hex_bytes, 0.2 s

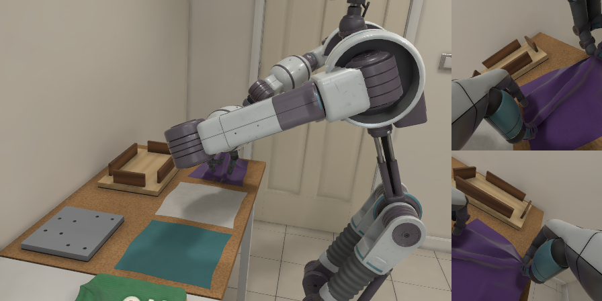R 49 607 1661, -1 100 -6, -97 1 24, 0, tips 22 49 152, 25 69 154, 9 55 79. L 21 651 1471, 2 100 3, 97 -2 -24, 26, tips 22 -26 153, 22 -90 155, 9 -54 93. Base. Camera 697, 2 36 93, 100 -6 0

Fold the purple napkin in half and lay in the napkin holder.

800800800800800800FFF80080080080080080080080080080681A83C80581A81EC77800800800800800800800800800800800800
